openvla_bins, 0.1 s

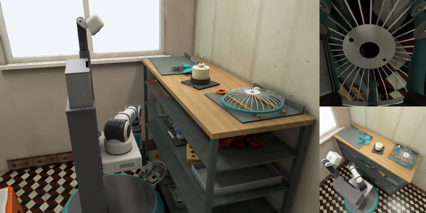R -54 550 2043, 42 78 47, -59 -16 79, 158, tips 0 -98 143, 87 -28 145, 49 65 147, -50 67 146, -89 -26 146. Base. Camera 1359, 0 -92 -40

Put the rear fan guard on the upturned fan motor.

128 128 128 128 128 128 251 128 130 129 128 128 128 127 129 128 129 129 128 129 129 128 128 128 128
